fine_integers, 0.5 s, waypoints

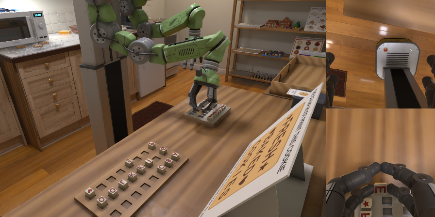R 524 -226 83, -7 -47 -88, -99 16 0, 0, tips 18 -6 146, 18 7 146, -18 16 146, -18 -17 146. L 343 182 127, 0 0 -100, 0 -100 0, 126, tips 18 74 147, 18 -74 147, -18 -74 147, -18 74 147. Base. Camera 773 -978 486, -42 78 -46, 89 46 -2
52419,-22591,8306,17686,-20828,4484,0,1842,-630,14571,1842,690,14586,-1842,1582,14628,-1842,-1689,14631,34344,18151,12709,-31407,1,28,12610,1842,7401,14657,1842,-7408,14653,-1842,-7408,14653,-1842,7408,14653,0,0,0

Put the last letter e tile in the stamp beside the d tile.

53002,-11823,7646,17662,-20865,4436,0,1842,-443,14493,1842,354,14409,-1842,1127,14497,-1842,-1257,14509,34349,18195,12697,-31372,5,-8,12610,1842,7401,14657,1842,-7408,14653,-1842,-7408,14653,-1842,7409,14653,14,34,7
